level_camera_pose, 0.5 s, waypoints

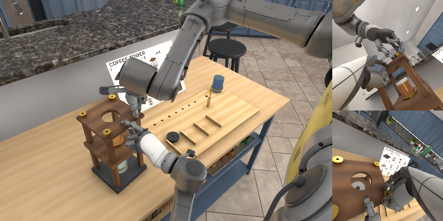R -88 515 595, 0 100 0, -9 0 100, 17, tips 16 34 134, 26 68 135, 5 67 134, -11 44 66. L -106 585 523, -75 49 44, 43 87 -24, 0, tips 27 -85 102, 32 -119 131, 5 -44 70, -11 -40 63. Base. Camera 836, 2 65 76, 100 -2 0
R478629399500600500491500600017t500500500i500500500m500500500r500500500 L474646381425549544543587476000t500500500i500500500m500500500r500500500 B500500500

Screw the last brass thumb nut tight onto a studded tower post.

R478629399500600500411500545030t499494500i500506500m502508501r500500504 L474648381425550544544586475000i498520506m500500499
